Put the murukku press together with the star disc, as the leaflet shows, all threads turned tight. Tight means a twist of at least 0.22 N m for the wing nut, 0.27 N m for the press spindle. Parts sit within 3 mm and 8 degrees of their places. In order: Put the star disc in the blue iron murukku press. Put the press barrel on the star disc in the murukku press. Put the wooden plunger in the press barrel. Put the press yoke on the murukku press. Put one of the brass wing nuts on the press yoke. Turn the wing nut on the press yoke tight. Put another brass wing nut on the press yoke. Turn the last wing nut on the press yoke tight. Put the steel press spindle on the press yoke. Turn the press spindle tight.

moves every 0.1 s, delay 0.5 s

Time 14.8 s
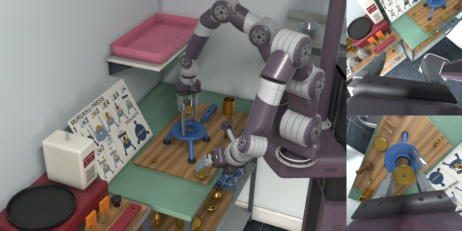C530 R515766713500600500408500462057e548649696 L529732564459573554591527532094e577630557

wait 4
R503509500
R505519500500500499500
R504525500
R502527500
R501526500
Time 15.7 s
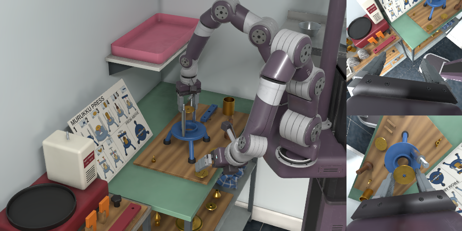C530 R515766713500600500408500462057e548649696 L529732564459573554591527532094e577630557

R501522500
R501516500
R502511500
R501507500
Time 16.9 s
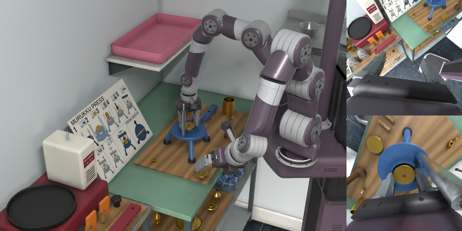C530 R516786713501600500408501462057e539664701 L529732564459573554591527532094e577630557

R501499500500500500506
hold
hold
hold
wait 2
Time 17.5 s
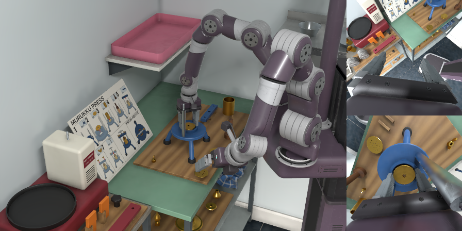C530 R516786713501600500408501462068e539664701 L529732564459573554591527532094e577630557

hold
R501492500
R502479500
R506466498
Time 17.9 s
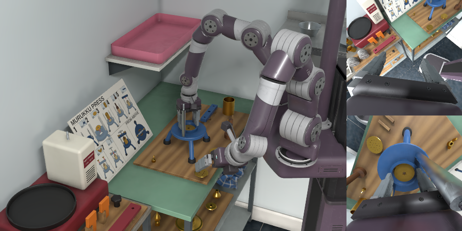C530 R516786713501600500408501462063e539664701 L529732564459573554591527532094e577630557

R512457495
R525461490
R540474485
R545488495501501500500
R539500518502502501500
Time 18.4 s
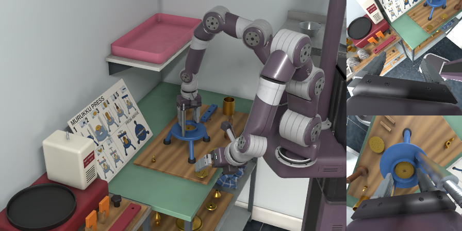C530 R517778713501600500408501462063e543657699 L529732564459573554591527532094e577630557

R533508537504503501500
R527512548507503501500
R525513552509503501500
R524512553510503502500
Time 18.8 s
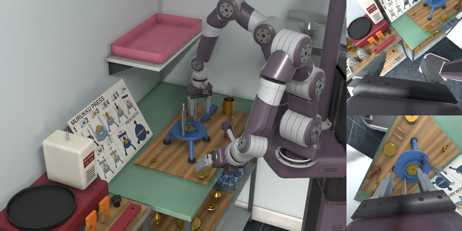C530 R531766709500600502407500462063e555645695 L529732564459573554591527532094e577630557

R524511553510503502500
R524510553511503502500
R524510553511504502500
R524510553511504502500
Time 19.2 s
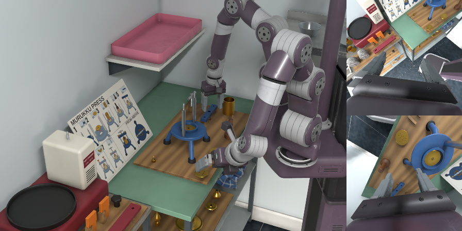C530 R543771728497599510406501466063e562648705 L529732564459573554591527532094e577630557

R524510553510503503500
R524510553510503503500
R523510552510503503500
R522511550510503502500
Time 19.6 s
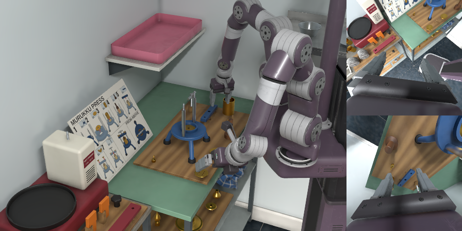C530 R553777750494597523404501471063e572658711 L529732564459573554591527532094e577630557

R517513541509502502500
R510515528
R504512516503501500500
hold
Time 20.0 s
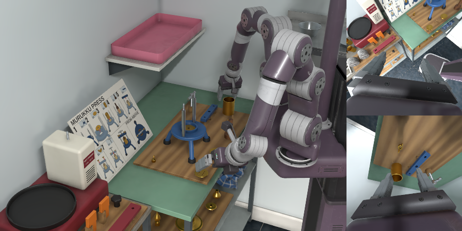C530 R563782773491593536403500475063e580669718 L529732564459573554591527532094e577630557

R500500501
hold
hold
hold
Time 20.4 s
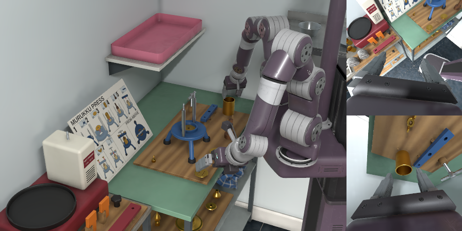C530 R568789786490590543403500477063e583679723 L530732564459573554591527532094e577630557

R499509504500500500513
R498519509
R497521510
R497519509
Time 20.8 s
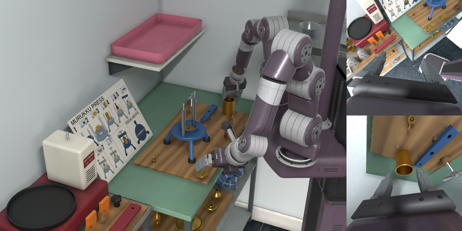C530 R568789786490589544403500478063e583680723 L529732564459573554591527532094e577630557

R498515508
R499511505
R500506503
hold
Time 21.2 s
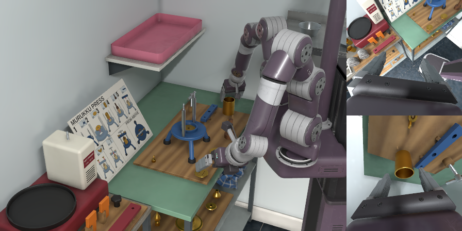C530 R567796789490589544403500478076e582686726 L529732564459573554591527532094e577630557

hold
hold
hold
hold
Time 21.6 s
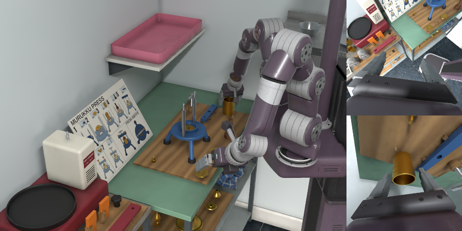C530 R566801792490589544403500478076e581692728 L529732564459573554591527532094e577630557

R500498499
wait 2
R500499499
hold
R500499499500500501460
R500499499500500501460
